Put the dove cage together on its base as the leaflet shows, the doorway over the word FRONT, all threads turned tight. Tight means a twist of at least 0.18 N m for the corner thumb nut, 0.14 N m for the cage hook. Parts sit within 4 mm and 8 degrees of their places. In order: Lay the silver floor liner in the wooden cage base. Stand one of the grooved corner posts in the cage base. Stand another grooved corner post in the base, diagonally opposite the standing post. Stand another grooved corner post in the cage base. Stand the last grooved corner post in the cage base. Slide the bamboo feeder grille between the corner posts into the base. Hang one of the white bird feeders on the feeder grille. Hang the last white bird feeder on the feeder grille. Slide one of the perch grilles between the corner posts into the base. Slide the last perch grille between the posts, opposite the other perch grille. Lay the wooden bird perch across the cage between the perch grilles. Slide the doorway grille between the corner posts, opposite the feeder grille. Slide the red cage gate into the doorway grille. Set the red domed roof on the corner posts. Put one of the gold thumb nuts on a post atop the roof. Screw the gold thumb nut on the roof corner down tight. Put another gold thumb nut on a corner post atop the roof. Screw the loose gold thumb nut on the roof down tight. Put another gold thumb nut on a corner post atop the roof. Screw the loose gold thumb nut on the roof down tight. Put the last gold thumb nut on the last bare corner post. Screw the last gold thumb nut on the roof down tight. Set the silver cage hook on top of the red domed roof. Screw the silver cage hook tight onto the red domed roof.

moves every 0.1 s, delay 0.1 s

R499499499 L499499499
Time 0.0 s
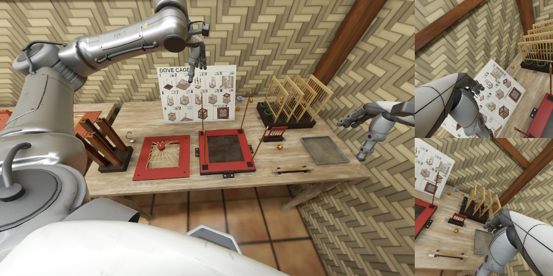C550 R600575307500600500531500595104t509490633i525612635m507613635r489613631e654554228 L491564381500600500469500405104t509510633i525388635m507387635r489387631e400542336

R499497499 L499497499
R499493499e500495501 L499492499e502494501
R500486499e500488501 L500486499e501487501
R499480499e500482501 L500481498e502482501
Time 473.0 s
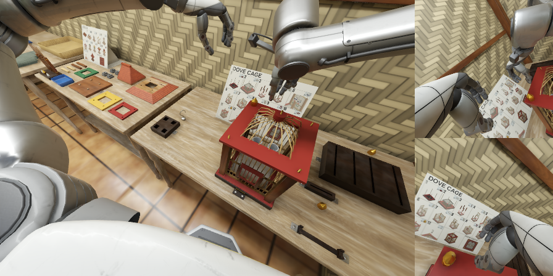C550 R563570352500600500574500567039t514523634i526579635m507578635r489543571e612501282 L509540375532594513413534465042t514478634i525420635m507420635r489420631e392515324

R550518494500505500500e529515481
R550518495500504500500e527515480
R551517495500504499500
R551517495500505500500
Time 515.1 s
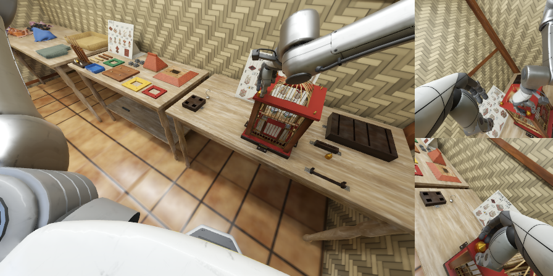C550 R553576368501600499507501600030t515528634i526574636m507574635r489545567e602487278 L509502375532594513413534465042t514478634i525420635m507420635r489420631e401502324

R501498499501463501500
R501499499501467502500
R501499500500468501500
R501500500499466500500
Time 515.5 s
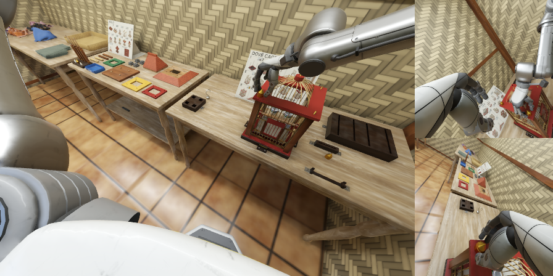C550 R554576368501600501452500588030t515528634i525574636m507574635r489544571e610491276 L509502375532594513413534465042t514478634i525420635m507420635r489420631e402502324

R501500499499461500500
R502499498499456501500e511557523
R501500498499452501500
R499501498499451501500e479542535
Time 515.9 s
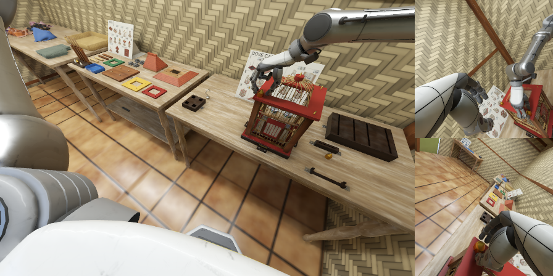C550 R554576368501600501412501547030t515528634i525574636m507574635r489544571e618512282 L509502375531594513413534465042t514478634i525420635m507420635r489420631e401502323

R499503499498456501500
R498504499498462500500
R499504498499475500500
R500501497499489499500
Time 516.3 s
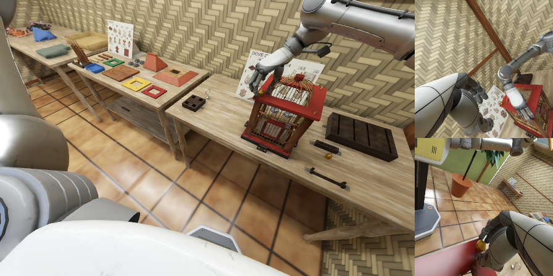C550 R554577369499600501402500482030t515528634i525574636m507574635r489544571e609526295 L509502375531594513413534465042t514478634i525420635m507420635r489420631e401502323

hold
hold
hold
R500500499
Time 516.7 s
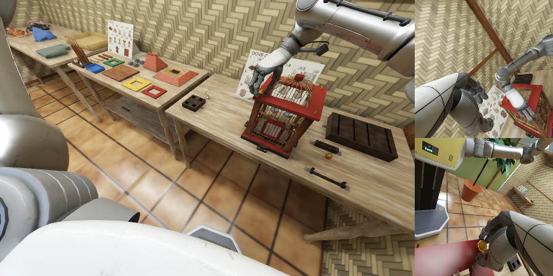C550 R554577368500600501404500473030t515528634i525574636m507574635r489544571e606528297 L509502374532594513413534465042t514478634i525420635m507420635r489420631e401502323

Rt500501501i500497500m500499501
R501499498500501500500t501504501i500494500m500495501
R501499498500502500500t501508500i500494500m500492500
R501499498500504500500t501506500i500494500m500494500e500499500
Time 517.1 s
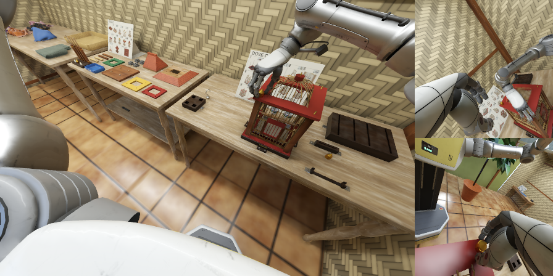C550 R554578368500600500404500473027t515529635i525571636m507572636r489544571e607528297 L509502375532594513413534465042t514478634i525420635m507420635r489420631e402502323

R501499498500507500500t501505500i500499500e503497498
R500499498500512500500t501508498i499495498m500496498
R501499498500520500500t502519493i498490496m500490495r500500497
R501499498501533500500t503525490i498487495m500488494e523485479
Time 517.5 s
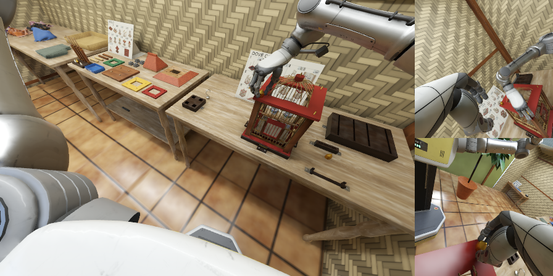C550 R554578368501600500401501489018t516533635i526567635m507568636r489544571e611525293 L509502375532594513413534465042t514478634i525420635m507420635r489420631e401502323

R501499498501543500500t502523491i498488496r500500497
R501498498501548501500t502523491r500500497e517463471
R500498498501547501500t502525491i498487496m499488495r500500497
R500498498501543500500t502525491r500500497
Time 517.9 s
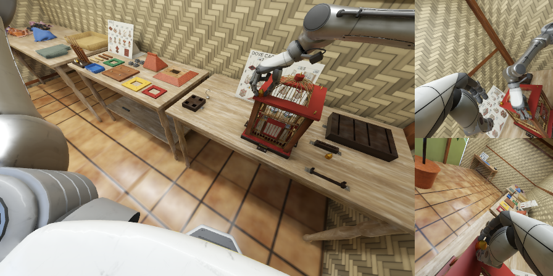C550 R554578368501600499409501542016t516535634i526567635m507567635r489544567e618514284 L509502375532594513413534465042t514478634i525420635m507420635r489420631e401502323

R499498498501539500500t502525491r500501497e474445486
R499498498501535500500t502525491r500501497
R499498497501533500500t502524491i497488496m500490496r500501497e471466496
R499498497501535500500t502522492m500491496r500501498e486488501
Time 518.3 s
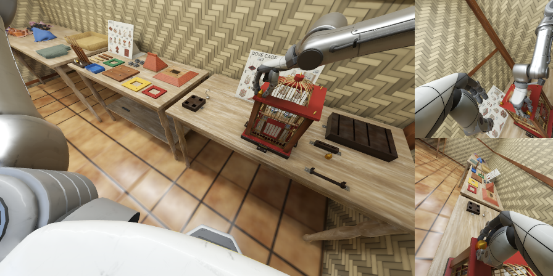C550 R554578368500600499449501586016t516535634i527566635m506566635r489545563e609492277 L509502375531594513413534465042t514478634i525420635m507420635r489420631e401502324

R499498498501538500500t502521493i497489496r500501498
R499498498501542500500t502520493m500491496r500501499
R499498498500547499500t501520493e467493516
R499498499500549499500t501520493e454489518
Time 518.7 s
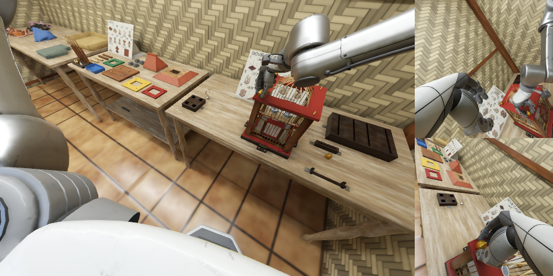C550 R554578368500600500504500600016t516535634i526567635m506566635r489546560e603488278 L509502375531594513413534465042t514478634i525420635m507420635r489420631e401502323

R499498499500548499500t501520493
R499498499500543499500t502521493
R499498499500535499500t502521493e461501516
R499498499500521499500t502521492
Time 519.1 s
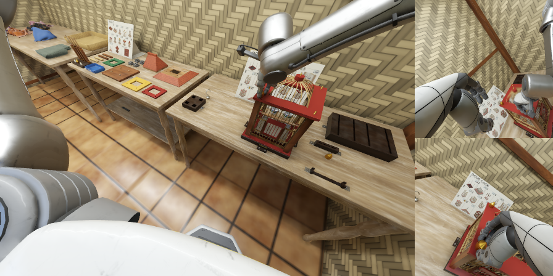C550 R554578368499600500567501574016t516535634i526567635m506566635r489546560e586484285 L509502375532594513413534465042t514478634i525420635m507420635r489420631e402502323

Rt502521492
Rt501521492
Rt501522492i497488496
Rt501518494i498490497m500492497
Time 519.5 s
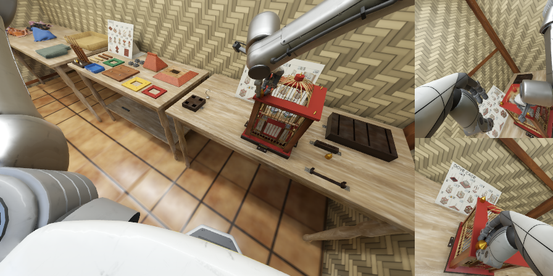C550 R553578368500600500580500560016t516535634i526567635m506567635r489546560e579484287 L509502375531594513413534465042t514478634i525420635m507420635r489420631e402502323

R500498499t500507498i499496499m500497499
R500498499500498500500t500499500i501500500m500501500
R500498499500496500500i500501500
R500498499500494500500m500501500
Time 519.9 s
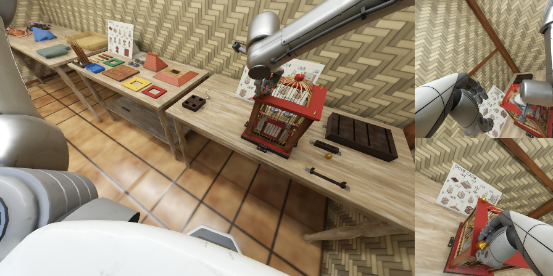C550 R553578368500600500578500562019t516533634i527568636m506568635r489546560e579484287 L509502375532594513413534465042t514478634i525420635m507420635r489420631e402502323

R501497498500489500500t500499500i499501500
R501496498500483500500t500498500i500502500m500502500
R501496498500470501500t499495500i500505500m500504499r500499503e530502490
R501496498500458501500m501505499r500499506e542505485
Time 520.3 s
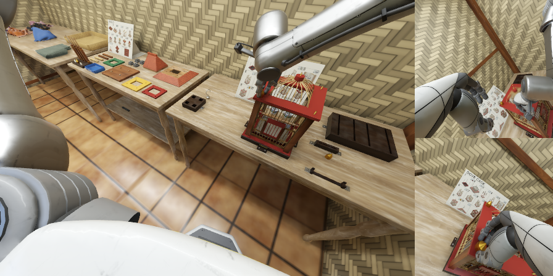C550 R553577368501600499563500578023t515532634i526570636m506571636r489546560e584484285 L509502375532594513413534465042t514478634i525420635m507420635r489420631e402502323

R502497498500452501500m501503500r500499506e546510484
R503498498500451501500r500499506
R502499498501455501500r500499505e532513489
R502499499500459501500m500499500r500499504
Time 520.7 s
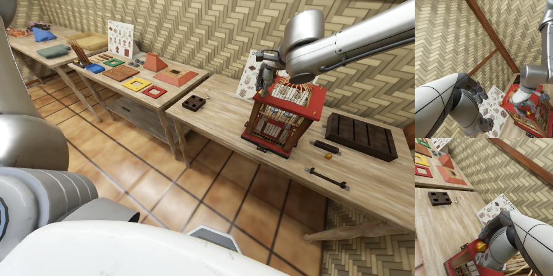C550 R553576368502600499498501600030t515528634i526574636m507574635r489544568e601487278 L509502375532594513413534465042t514478634i525420635m507420635r489420631e401502324

R501499499500464501500
R500498499501468502500
R501499499500468501500
R502500500500466500500
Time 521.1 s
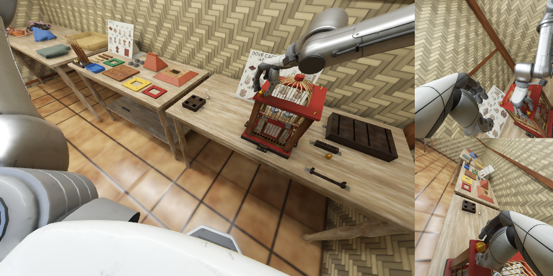C550 R554576368501600501447500585030t515528634i526574636m507573635r489544571e609491276 L509502375532594513413534465042t514478634i525420635m507420635r489420631e402502324

R502500499499461500500
R501499498499456501500
R500500498499452501500e495551530
R500501499499451500500
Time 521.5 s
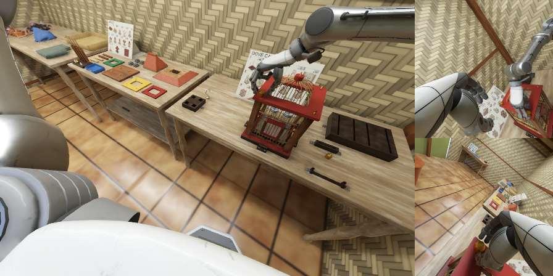C550 R554576368501600501408500539030t515528634i526574636m507573635r489544571e619512282 L509502375531594513413534465042t514478634i525420635m507420635r489420631e401502323

R498502499499455500500
R498505498498462500500e466524530
R500504497498475500500e472512522
R500501497499489500500
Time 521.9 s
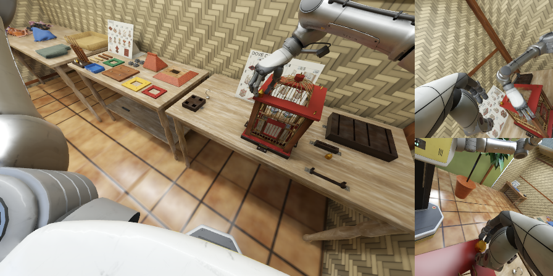C550 R554577368499600501402500478030t515528634i526574636m507573635r489544571e610526294 L509502375532594513413534465042t514478634i525420635m507420635r489420631e401502323

hold
R501499498499500499500
hold
Ri499499500
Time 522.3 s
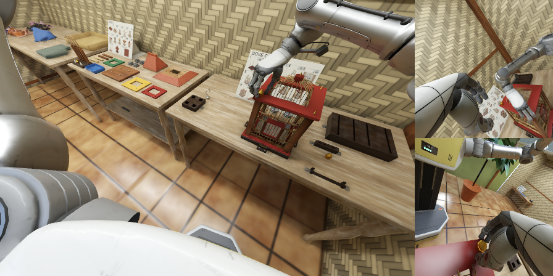C550 R554578368499600500404499473030t515528634i526574636m507573635r489544571e607527297 L509502374532594513413534465042t514478634i525420635m507420635r489420631e401502323

Rt500503500i499495500m500496500
R500499498500501500500t501506500i500494500m500495500
R500499498500503500500t501509500i500494500m500495500
R501499498500505500500t501504500i500494500m500495500
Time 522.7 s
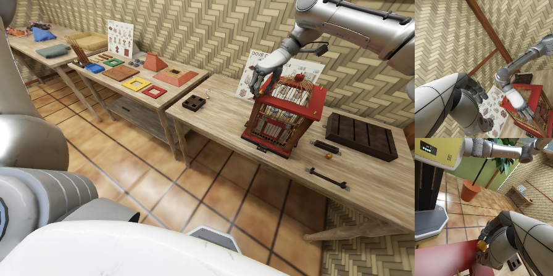C550 R554578368500600500403500475022t515531634i526569636m507569635r489544571e606527297 L509502375532594513413534465042t514478634i525420635m507420635r489420631e401502323

R501499498501510500500t500498500i500498500m500495500
R501500498501515500500t501512496i499493497m499494497r500500499
R501499498500527500500t503524492i498489496m499491495r500500497e519489484
R502499498500540500500t503529489i498487495m499488494
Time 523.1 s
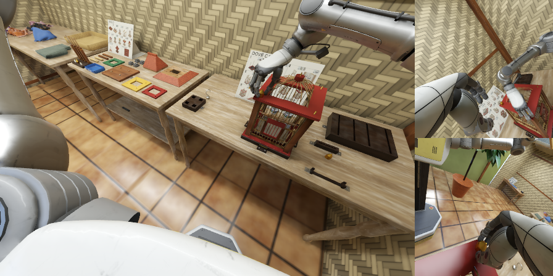C550 R554578368500600500400500494018t516532634i526566635m507567635r489544571e611526294 L509502375532594513413534465042t514478634i525420635m507420635r489420631e402502323

R501498498501547500500t503530488i498486495r500500497e522468470
R501498498501549500500t503529489i497485495m499487494r500500497
R500498498501546501500t503529489r500500497e495449477
R500498498502541501500t503528489m500487494r500500497
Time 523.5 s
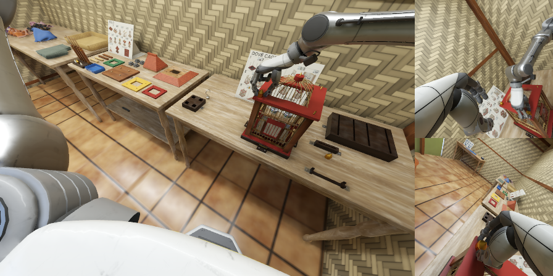C550 R554578368501600499419501559017t516534634i526567635m506567635r489544566e618512283 L509502375532594513413534465042t514478634i525420635m507420635r489420631e401502324

R500498498502536500500t502526490i498486495m500488495r500501497
R500498498501532500500t502525491i498487495m500489495r500501497
R500499498500532500500t502524491r500501497e479479499
R500499498500535500500t502523492i497488496r500501498
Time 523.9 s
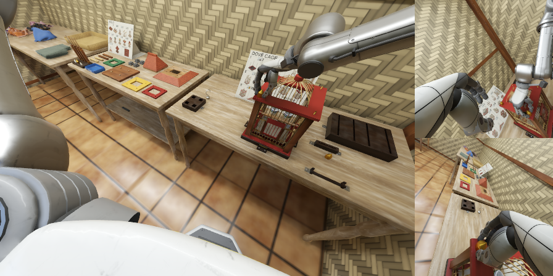C550 R554578368500600499460501592017t516534634i526566635m506567635r489545563e607489277 L509502375532594513413534465042t514478634i525420635m507420635r489420631e402502323

R500498498501541500500t502523492i498489496m500489495
R499498498501546499500t501523492r500502499
R499498498501549499500t501522492e461492517
R499498499500550499500t501523492i497488496
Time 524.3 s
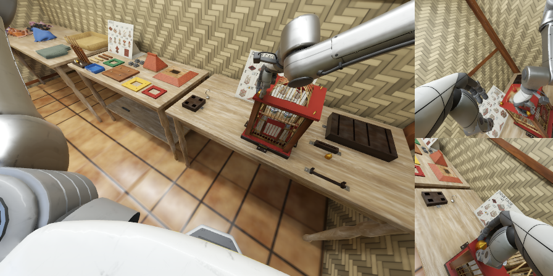C550 R553578368500600500523500597017t516534634i527566635m507567635r489546561e600487279 L509502375531594513413534465042t514478634i525420635m507420635r489420631e401502323

R499498499500546499500t501523492e452495519
R499498498500539499500t502524492
R500498498500527499500t501524492
Rt501523491
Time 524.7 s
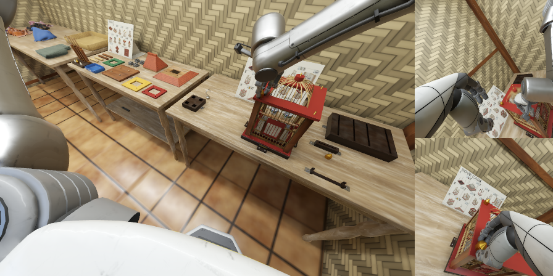C550 R554578368500600500576500565017t516534634i526567635m507568635r489547560e583484286 L509502375532594513413534465042t514478634i525420635m507420635r489420631e402502323

R500498498499503499500t501523491
Rt501520493i498489496m499490496
R500498498500500500500t500516495i498491497m500492497
R500498498500499500500t500508498i499495499m500496499
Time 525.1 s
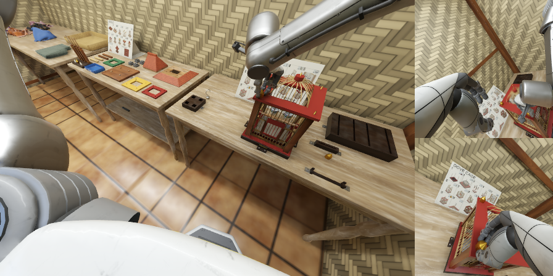C550 R553578368500600499580500560017t516534634i526567635m506568635r489547560e579484287 L509502375531594513413534465042t514478634i525420635m507420635r489420631e402502323

Rt500501500i500499500m501500500
R500498498500497500500t500500499i500500499
R500499498500495500500t500500499i500500499m500500499
R501498498500492500500t500499500i500500499m500500499
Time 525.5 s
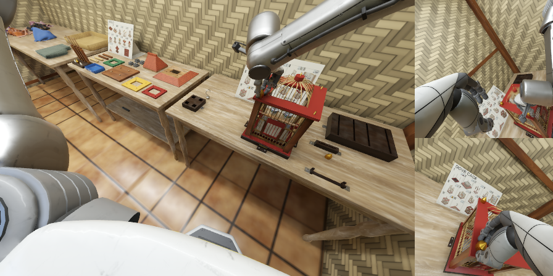C550 R553578368501600499578500563020t516533634i526569636m507570636r489547560e579484287 L509502375532594513413534465042t514478634i525420635m507420635r489420631e402502323

R501496499500486500500i500501500m499501499e512499495
R501496498500475501500t499496500i499505500m500504500e523499490
R502495498500462501500t499496500i499505500m500505500r500498505e538503486
R502496498500454501500m500503500e547509484
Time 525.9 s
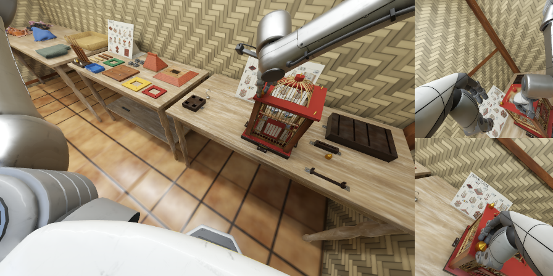C550 R554577368501600499556500583026t515530634i526572635m507572635r489547560e586483284 L509502375532594513413534465042t514478634i525420635m507420635r489420631e402502323

R502498498500451501500i500501500r500499506e545514486
R502499498501453501500r500499506
R501499498500457502500e525510491
R501499499500460502500r500499503
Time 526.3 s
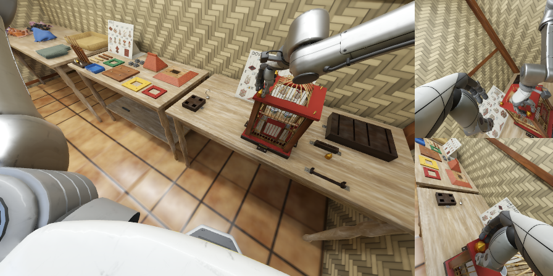C550 R554576368502600499489501599030t515528634i525574635m507574635r489544569e603487277 L509502375531594513413534465042t514478634i525420635m507420635r489420631e401502324

R500498500501465501500r500499502
R501499500501468501500
R501500499500467501500
R502500499499463500500
